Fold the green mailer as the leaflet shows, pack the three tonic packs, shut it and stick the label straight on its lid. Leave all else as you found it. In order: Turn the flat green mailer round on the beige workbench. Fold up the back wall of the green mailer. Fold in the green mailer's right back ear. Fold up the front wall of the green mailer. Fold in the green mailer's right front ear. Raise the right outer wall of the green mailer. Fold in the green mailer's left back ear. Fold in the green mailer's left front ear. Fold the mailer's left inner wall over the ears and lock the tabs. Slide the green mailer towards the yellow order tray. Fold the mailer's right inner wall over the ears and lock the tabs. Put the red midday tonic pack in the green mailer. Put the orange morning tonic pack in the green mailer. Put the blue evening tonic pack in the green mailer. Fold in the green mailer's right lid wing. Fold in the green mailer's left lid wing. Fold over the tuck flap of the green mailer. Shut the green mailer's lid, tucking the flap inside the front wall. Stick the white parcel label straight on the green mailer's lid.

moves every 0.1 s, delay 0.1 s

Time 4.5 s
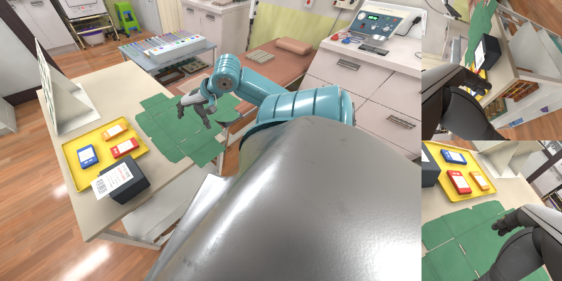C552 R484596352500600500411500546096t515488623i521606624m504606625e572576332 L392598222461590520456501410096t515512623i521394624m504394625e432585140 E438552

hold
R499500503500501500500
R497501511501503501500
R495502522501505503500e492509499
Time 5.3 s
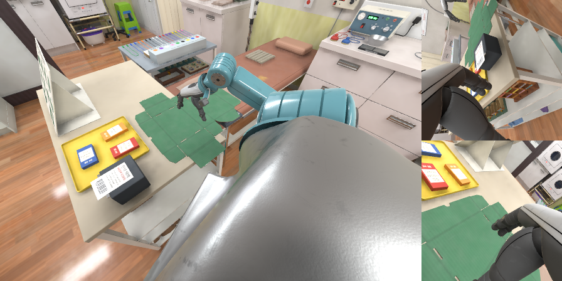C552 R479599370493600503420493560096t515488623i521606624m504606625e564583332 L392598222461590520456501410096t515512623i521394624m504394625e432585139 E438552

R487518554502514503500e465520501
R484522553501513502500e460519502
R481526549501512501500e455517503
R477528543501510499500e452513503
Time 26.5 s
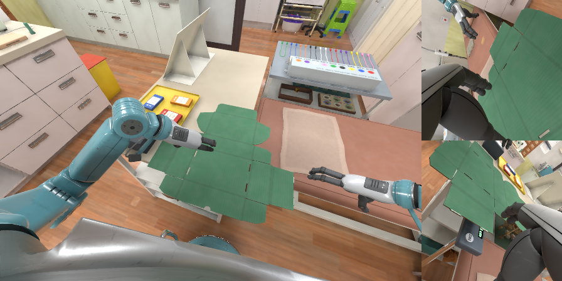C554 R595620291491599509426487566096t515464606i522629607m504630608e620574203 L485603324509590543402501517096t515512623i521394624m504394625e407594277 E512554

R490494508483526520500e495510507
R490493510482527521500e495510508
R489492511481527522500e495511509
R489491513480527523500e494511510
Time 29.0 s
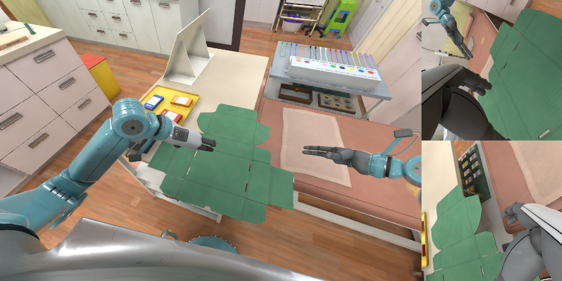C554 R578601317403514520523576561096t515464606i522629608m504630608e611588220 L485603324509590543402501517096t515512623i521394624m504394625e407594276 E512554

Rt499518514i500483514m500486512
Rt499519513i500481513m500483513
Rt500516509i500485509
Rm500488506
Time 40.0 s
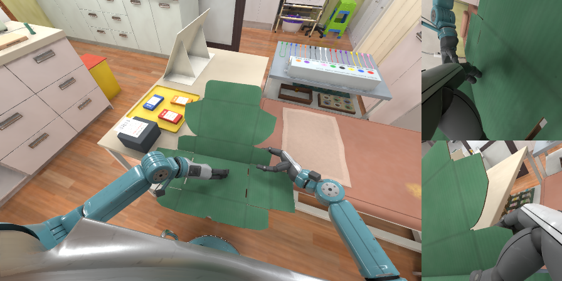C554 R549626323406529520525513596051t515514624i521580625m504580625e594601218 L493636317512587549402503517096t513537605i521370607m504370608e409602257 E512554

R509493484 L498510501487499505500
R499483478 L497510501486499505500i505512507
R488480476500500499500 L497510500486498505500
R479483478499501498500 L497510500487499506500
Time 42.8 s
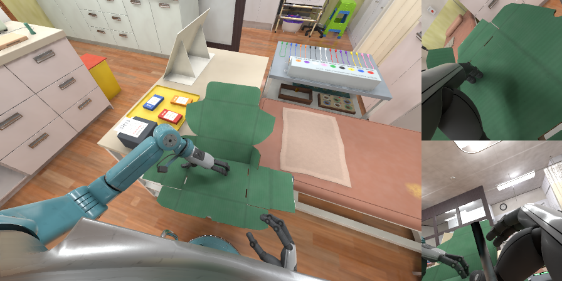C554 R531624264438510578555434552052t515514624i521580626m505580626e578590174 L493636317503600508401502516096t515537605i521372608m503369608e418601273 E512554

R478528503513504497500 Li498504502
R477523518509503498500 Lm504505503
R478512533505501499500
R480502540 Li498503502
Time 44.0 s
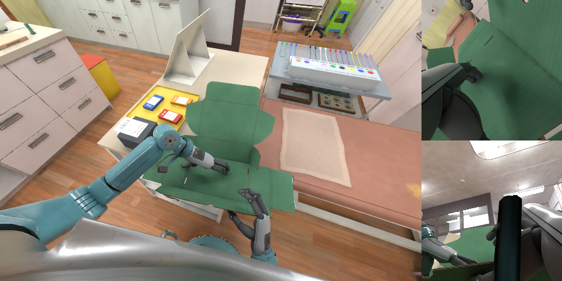C554 R520616286443523579544428553058t514508624i521580626m505580626e567597179 L493636317503600508401502516096t515537605i520371608m504368607e418601273 E512554

R504495533491501493500t502511500 Li500501501
R505502533492501494500t502511500 Lm503507505
R505509531495501496500 Li500500501m503508505
R505513528497501498500t500510499 Li501500500
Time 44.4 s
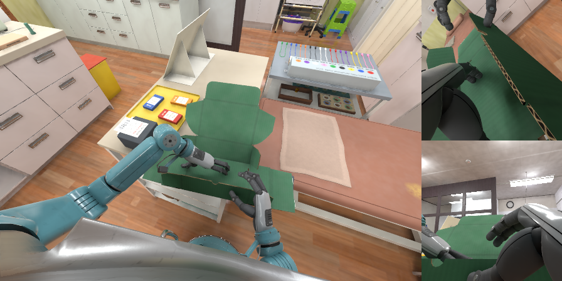C554 R521617298445536575538431561053t518513625i521580626m505580626e564600184 L493636317503600508401502516096t515537605i521371608m504368608e418601273 E512554

R504510518t499509499
R502505506500500500500t497506499
R499497494499497501500t494504499 Lm503509505
R498490484498494502500t492503499
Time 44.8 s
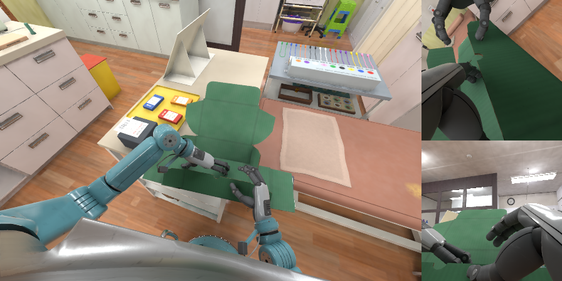C554 R522618301444537574538432563046t520519624i521580626m505580626e565601186 L493636317503600508401502516096t515537605i521371607m504368608e418601273 E512554

R502491476497492503500t493500500 Li500499500
R507497473497492503500t494498500
R514503475497492503500t495497500 Lm503510505
R520507478498492503500t497497500
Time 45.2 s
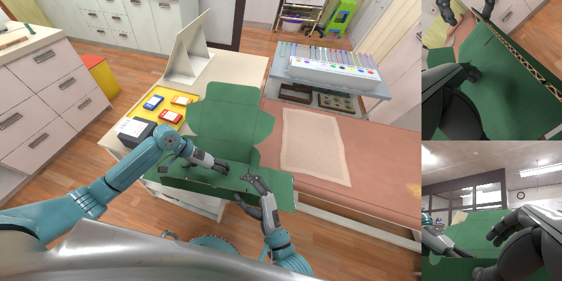C554 R525616288433538564532437571048t512517624i521580626m505580626e578595180 L493636317503600508401502516096t515537605i521370607m504369608e418601273 E512554

R523510480497492503500t499496500
R522509482497492503500t501497500 Li500501500
R513506489498495502500t503497501
R505502496
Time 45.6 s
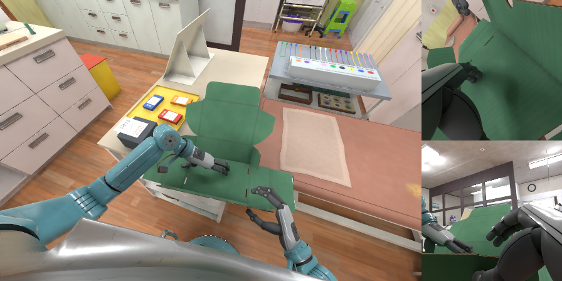C554 R532619282426538556527440575051t513514624i521580626m505580626e594588182 L493636317503600508401502516096t515537605i521370607m505369608e418601273 E512554

Rt502499500 Lm502510506
Lt500498501
hold
Lm502511506
R499501501
R499501502
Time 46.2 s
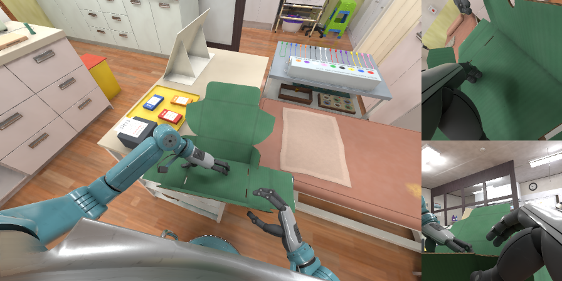C554 R532619281426537556527440575052t515513624i521580626m505580626e595588182 L494636317503600508401502516096t515537605i521370607m504369608e418601273 E512554

hold
hold
hold
R511503501498496501500 Lt501498501
R522506501496492503500 Lm502512506
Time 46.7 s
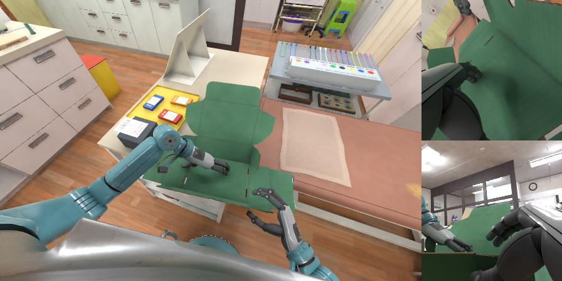C554 R532619282426537556527441576052t515513624i521580626m505580626e597587183 L494636317503600508401502516096t515537605i521370607m504369608e418601273 E512554

R528507501496490503500
R526505503496491503500
R520498515497494502500
R511491527
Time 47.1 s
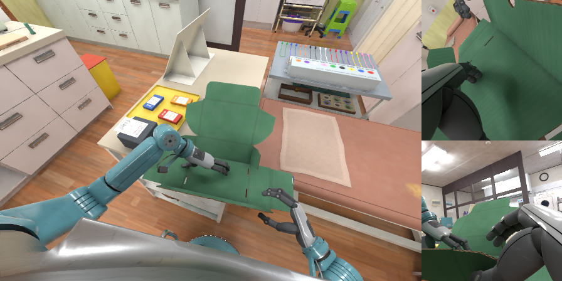C554 R543621282418537543519446582052t515513624i521580626m505580626e611581194 L494636317503600508401502516096t515537605i521370607m504369608e418601273 E512554

R500489533499499499500
R491492534500498499500
R482496532500496498500
R474500528499494497500t501502501
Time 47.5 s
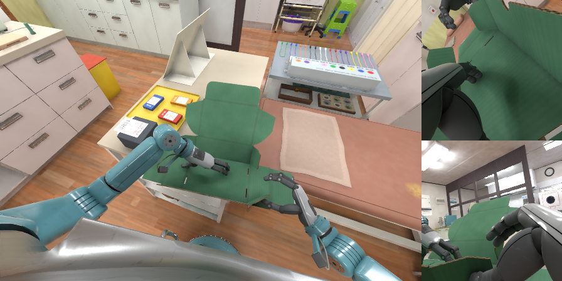C554 R542617296417538540516447583054t515512624i521580626m505580626e611585204 L494636317503600508401502516096t515537605i521370607m504369608e418601273 E512554

R468504520498492496500
R464507511498491496500t501503501 Lm502512507
R463510501499491497500t501502500
R466510494499492497500
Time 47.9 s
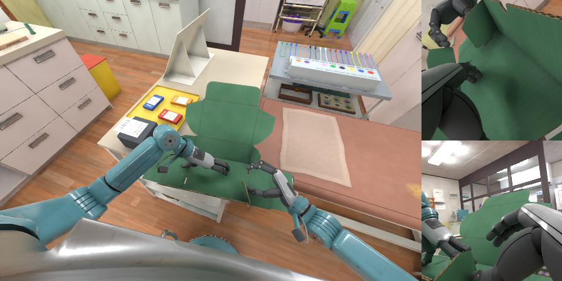C554 R528619302415543529503448585051t515514625i521580626m505580626e609590216 L494636317503600508401502516096t515537605i521370607m504369608e418601273 E512554

R479506494499495498500
R496500497 Lm502513506
R518491499504501502500
R537483498508503504500t500498499
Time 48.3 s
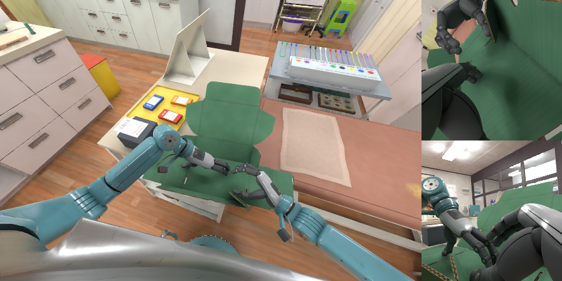C554 R524620300414544525498447585050t516515625i521580626m505580626e609590217 L494636317504600508401502516096t515537605i521370607m504369608e418601273 E512554

R545487492510504505500
R546495485511505506500
R545504479511505506500t500499500
R544510474510504506500
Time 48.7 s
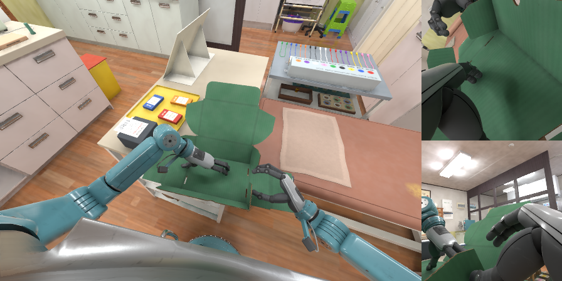C554 R540616296413534536506436577052t515513624i521580626m505580626e615583208 L494636317504600508401502516096t515537605i521371607m504369608e418601273 E512554

R542513471510504506500
R541513468510504506500
R540512467511505506500
R539513468511505506500
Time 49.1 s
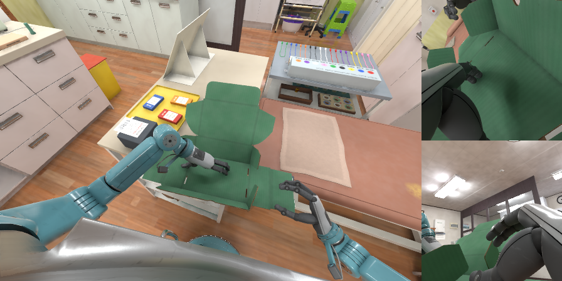C554 R558620283413521545516427566052t515513624i521580626m505580626e615580202 L494636317504600508401502516096t515537605i521371607m504369608e418601273 E512554

R532520474510504506500
R524526483509504505500
R510525500508503504500
R498521517505502503500
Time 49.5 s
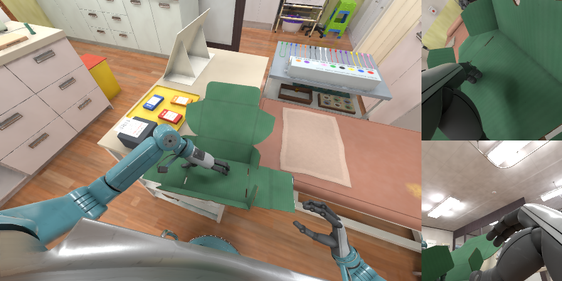C554 R571628274415507552526419553052t515513624i521580626m505580626e608589204 L494636317504600508401502516096t515537605i521371607m504369608e418601273 E512554

R491512530 Lt501497502
R489501533500500500500
R491482525500498499500
R494465514499495498500
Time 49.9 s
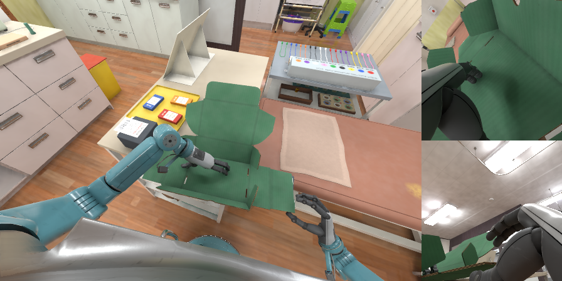C554 R567631285415503553528418550052t515513624i521580626m505580626e604593211 L494636317503600508401502516096t515537605i521371607m504369608e418601273 E512554

R493457510497493495500
R487456511494493493500
R481459514491493493500
R476462515489493493500t500502501 Lm502513506
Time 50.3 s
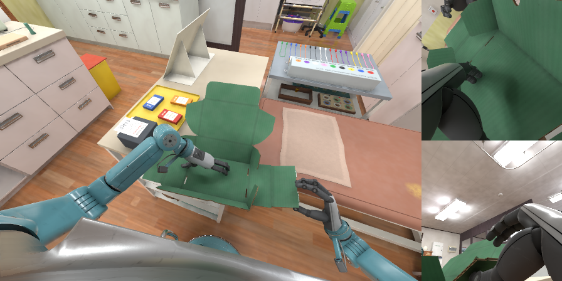C554 R562612291411515542515421559054t515512624i521580626m505580626e617580208 L494636317504600508401502516096t515537605i521371607m504369608e418601273 E512554

R471466517489494494500
R466471517488495494500t500503501
R462477516488495493500t500503500 Lt500497502
R459482514488495493500
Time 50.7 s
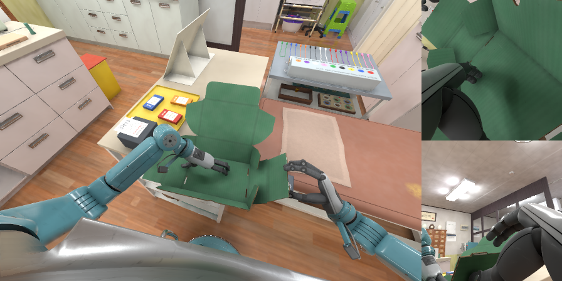C554 R550601296410529532503430571053t515512625i521580626m505580626e623572211 L494636317504600508401502516096t515537605i521371607m504369608e418601273 E512554

R456488514488496493500t500503499
R455494514489496492500t501502499
R454501514489497491500
R459505512490497492500
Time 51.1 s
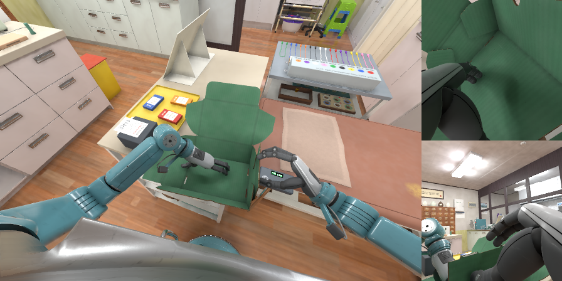C554 R531597301412543520491443582051t514514624i521580626m505580626e621576222 L494636317503600508401502516096t515537605i521371607m504370608e418601273 E512554

R485503504492496496500
R514500496493496499500t502500500 L497510500499500504500
R529498492494496500500 L497510505499497504500
R530497492495496501500 L497510510499493503500
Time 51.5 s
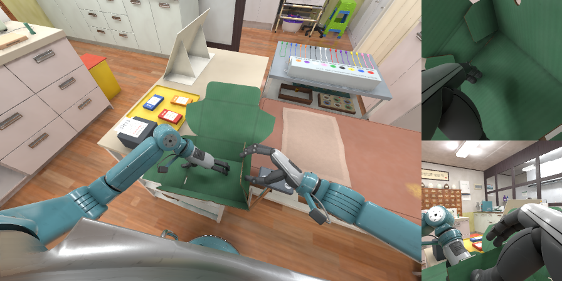C554 R530597301414550509483454587051t516515624i521580626m505581626e626568228 L494636318503600507401502514096t515537605i521371607m507369608e418601273 E512554

R530497494494496501500t500499500m499499499 L497510515500491504500
R529495497494495501500t500498501 L497510518500491504500m499513506
R529493501494495502500 L497510518499490503500m496512507
R529491504494495502500t499499500 L497510517499490504500m495512507
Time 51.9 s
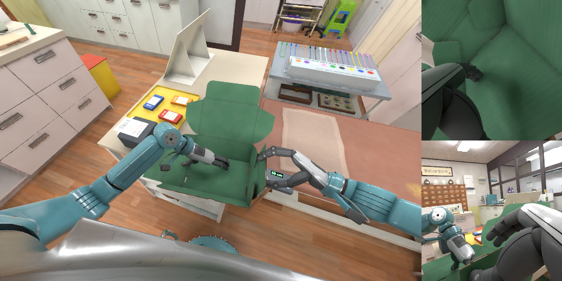C554 R541595298413549501478460589052t516513624i521580626m504580625e631553228 L494636322503600507400502505096t516537605i522371607m510371608e420601274 E512554

R528490506495496501500 L497510511500495504500t498497502i499499500m494511507
R526490507495496501500 L496510504m493511507
R517494504 L496510500500500504500m495511506
R506498502 Lm495510506
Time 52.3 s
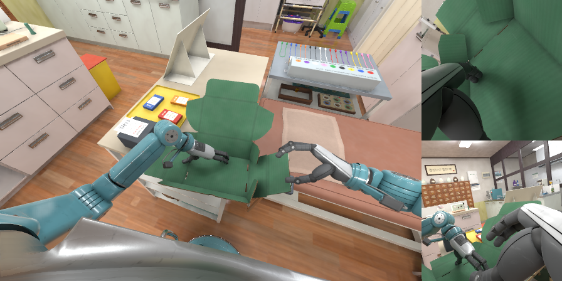C554 R552591300412547492474466590052t515513624i521580626m504580625e633547227 L494636325503600508400503500096t515537605i521370607m506372609e420601274 E512554

Lt498498501m496509505
Lm497508505
L497511501
Lm499507505
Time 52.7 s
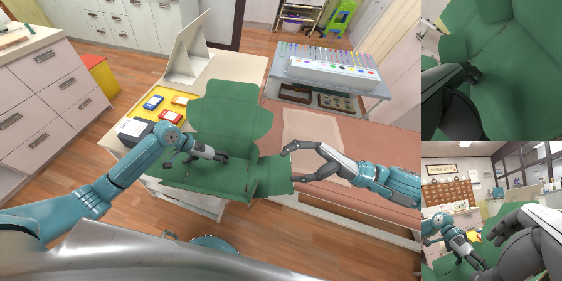C554 R553591300412547492474466590052t515513624i521580626m504580625e633547227 L494636325503600509400503499096t515537605i521370607m502372609e420601274 E512554

L496511502498499504500m500506505
L496511504498496504500
L496511508498492504500m500505505
L495511510499489504500m499505504
L495510512499488504500m497506504
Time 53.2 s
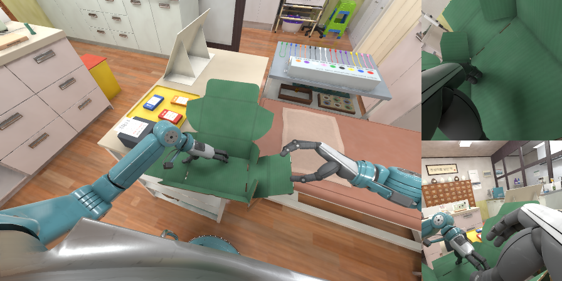C554 R553591300412547492474466590052t515513624i521580626m504580625e632547228 L494636327502600508400503491096t514537605i521370607m506369609e421601274 E512554

L495510512499488504500t499499501
L495510511498488503500t500499501m495508505
L495509507498491503500
Lm494509505
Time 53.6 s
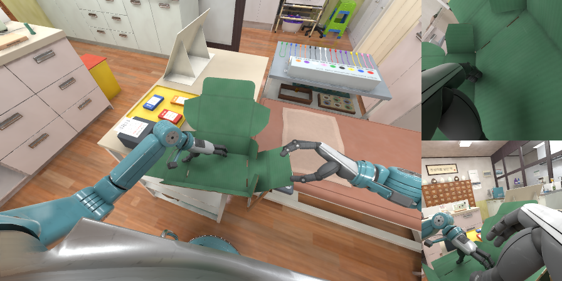C554 R553591300412547492474466590052t515513624i521580626m504580625e632547227 L493636330501600508402502479096t513537605i521370607m507369608e422602273 E512554

L496508501t502499501
Lm493509505
Lt503499501
Lm493509504
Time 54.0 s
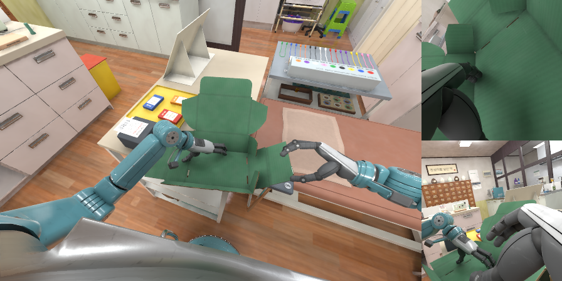C554 R553591300412547492474466590052t515513624i521580626m504580625e632547227 L493636330500600508403502478096t513537605i521370607m505369608e422602273 E512554

Lt504500501
R498501502499499499500t500498500i500503499m500503500 L496507500t503497503i500505503m497509505
R487504508498497495500t500492500i500508499m500509500 L495496499497497503500t502491508i500511508m500511508e503501499
R474506514498496491500t500487500i500514500m500514500 L494484497496495502500t502487510i500514510m501513510
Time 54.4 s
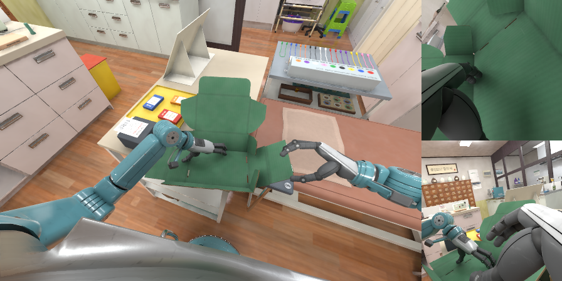C554 R552591300413548491472467590055t515512624i521582625m504582625e632547230 L493636330500600508403501477096t514536606i521371608m503370608e422602273 E512554

R467507517498495489500t500483500i500517500m500517500 L495472494493492501500i500512509m502512509
R467508516497495488500t500482499i500514500m500517500 L495463491490490500500t500493506i500511508m501511508
R467508516497495488500t501487498i500509499m500513500 L492461491488488499500t500496504i500510507m501511508
R467508516497495488500i500507499 L487462492487487498500t500496503i500512506m500512506
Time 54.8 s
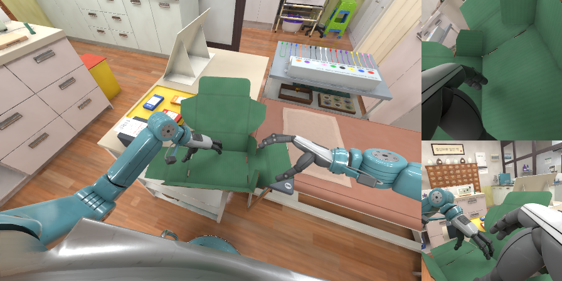C554 R539595306422560482461476589094t515492624i521601625m504602625e628544247 L490624327499600496406498466096t515524616i521386620m504385621e423601275 E512554

R470508513497496488500t500497499 L480465496487487498500t500496502i500514504m500513503
R474508508498498488500 L474468501487488499500t500495502i500513502m500513501
R479508501498501489500 L469473506487488499500t500492504i500508501m500511500e483488514
R483507495498503489500 L465480509486487498500t500492504i500509500m500512500e471482513
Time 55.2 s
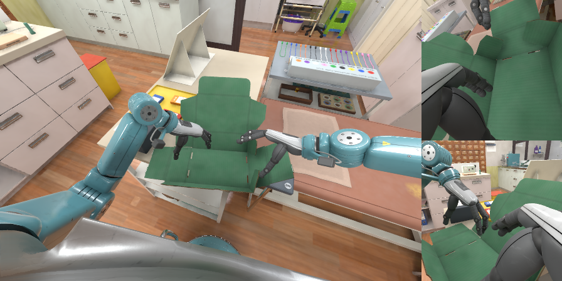C554 R527599310435572476454487588096t515487623i521606624m504606625e620533265 L482609325504597478414492450096t515518620i521403625m504401625e419598279 E512554

R487506492498505489500 L462488513486487498500t500491504i500512500m500512500e466481509
R489506491498506488500 L460495515487488498500t500490502i500512500m500512500e467481505
R489508491498507488500e471469522 L461501517487488498500t500491501i500506500m500505500e472483502
R489508491498507488500e470475521 L464505519487487498500t500491500i500505500m500505500e481487501
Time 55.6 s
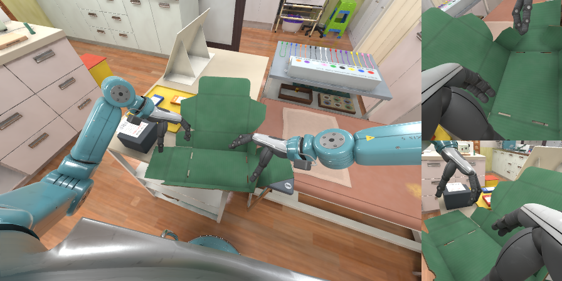C554 R522602307445581479459497591096t515487623i521606624m504606625e609518274 L466604330513591461424484437076t515507624i521415625m504415625e405590282 E512554

R489508490497506488500e469481520 L470510520487487499500t500489500i500504500m500504500
R488508490497506489500 L475515521488488499500t500487500
R488508491498506489500e465486518 L481519521490490499500t500487500
R488508491498506489500e467490516 L487522520492492499500t500484500i500510499m500506499
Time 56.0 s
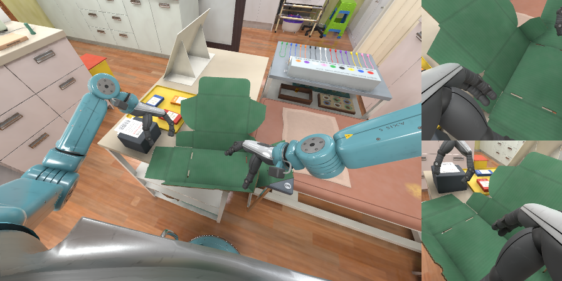C554 R518606303457588480469506595096t515487623i521606624m504606625e595512283 L454609338523582448435473429059t515493624i521420625m504420625e404588284 E512554

R487508491498506488500e468494515 L495524519495495500500t500499500i501500500m500500501
R487508491498506488500e466497515 L500524518t500496500i500501500m500501500
R487509491498506489500e466499513 L501516511500499500500t500502500i500495500m500497500e508498504
R487509491498506489500e467503512
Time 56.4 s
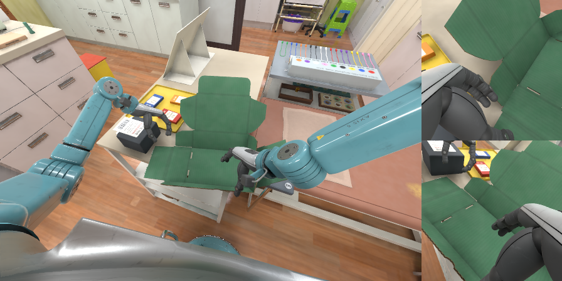C554 R513610300472594481479513597096t515487623i521606624m504606625e581510288 L452619346527578444440469427049t515486624i521422625m504421625e408587287 E512554

R487511492497506489500e470510511 L500504500i500498500
R488510494497505490500e474510509 L500499501
R489514495497504493500e483518509
R490518497497503495500e489527508
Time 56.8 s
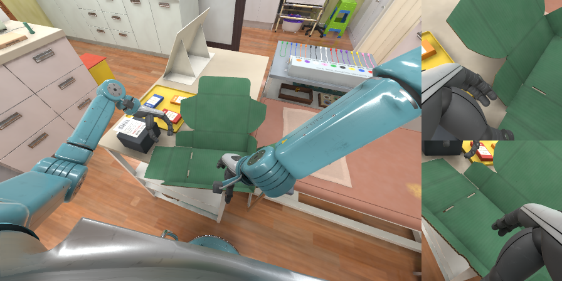C554 R508614296484596479489520597096t515487623i521606624m504606625e571515292 L452619346528578444440469426051t515486624i521420625m504420625e407587287 E512554

R492523500497501497500e497533507
R493522502497500499500e502531505
R497515501
hold
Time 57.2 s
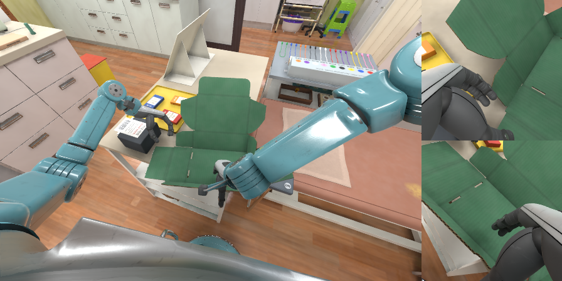C554 R505623296488596475492525597096t515487623i521606624m504606625e570526295 L452619346528578444440469426051t515486624i521420625m504420625e407587287 E512554

hold
hold
hold
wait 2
L499500500
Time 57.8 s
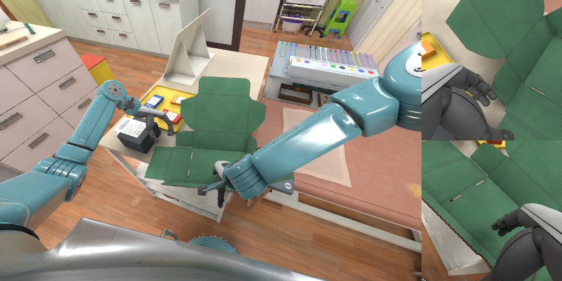C554 R505623296487596475492524597096t515487623i521606624m504606625e570526295 L452619346528578444440469426051t515486624i521420625m504420625e407587287 E512554

hold
hold
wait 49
R500507503498499501500e506510500 L503508503500498499500
R501513506e511521499 L506516506500496498500
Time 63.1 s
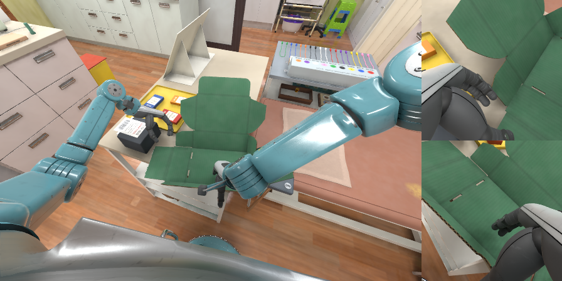C554 R505623296487596475492524597096t515487623i521606624m504606625e571528295 L452619346528578445440469426051t515486624i521420625m504420625e408588287 E512554

R501514503498499500500e511523499 L509518506500494496500
R500511499e506518499 L511515504500493495500
R500508497499500500500 L513510501499491492500
Rm501501501 L517506498499489490500
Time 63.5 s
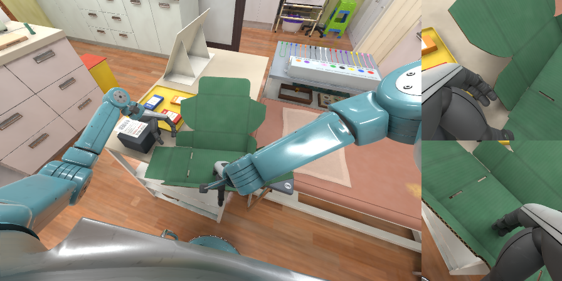C554 R506627298488596474491525596096t515487623i521606624m503605624e574534295 L456626348538576447445472421051t515486624i520422625m504420625e411591285 E512554

L519505496499489489500
Rm502503501 L517503494499490490500i501497501
Rm503505501 L510493486499494493500i502497501
L504482477500497497500i502497501
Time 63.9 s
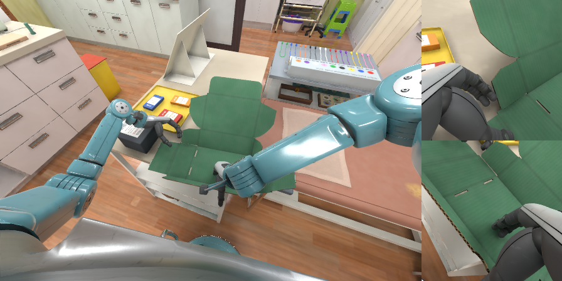C554 R506627298488596475491524597096t515487623i521606624m503603625e574535295 L463627347556569454455479413051t515486624i520420625m504420625e412596277 E512554

Rm503506501 L507479471500498498500
Rm503507501 L513482471499497497500
Rm503507501 L517489475499494493500
Rm503508501 L519495480499491490500
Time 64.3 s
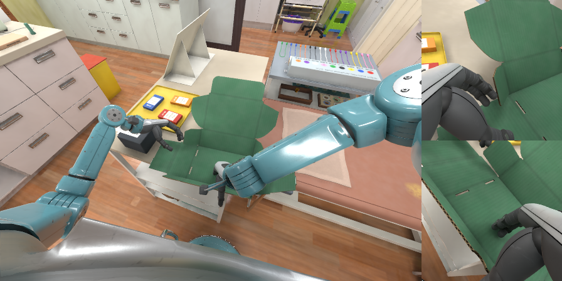C554 R506627298488596475492524597096t515487623i521606624m504603625e574535295 L466619336561567457459480411053t515486624i522418626m504420625e409600266 E512554

L521499484498489488500i500501499
Rm503509500 L522502488498488488500i500502499
L523505492499487488500
Rm503510499 L523507494499487488500
